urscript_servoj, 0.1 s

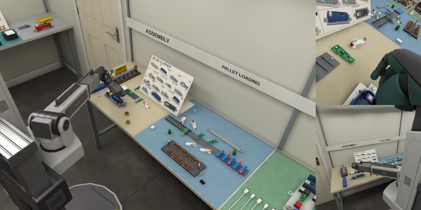R joints -24 80 155 -38 -87 123, 680 142 883, 22 0 -98, -1 -100 0, 20, tips 17 21 106, 17 75 105, 7 36 87, -9 32 78, -18 32 70. Torso joints 682. Base. Camera -373 -975 2065, 61 45 -65, 59 -81 -1
servoj([-0.4153, 1.4022, 0.155, -0.6712, -1.5262, 2.1407])
rq_move(201)
set_thumb([0.017, 0.021, 0.106])
set_index([0.017, 0.075, 0.105])
set_middle([0.007, 0.036, 0.087])
set_ring([-0.009, 0.032, 0.078])
set_little([-0.018, 0.032, 0.070])
set_torso([0.682])
set_base([0.000, 0.000, 0.0000])

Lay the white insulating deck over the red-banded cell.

servoj([-0.4028, 1.4140, 0.146, -0.6795, -1.3225, 1.8639])
rq_move(189)
set_thumb([0.017, 0.018, 0.106])
set_index([0.017, 0.078, 0.105])
set_middle([0.006, 0.036, 0.087])
set_little([-0.018, 0.033, 0.071])
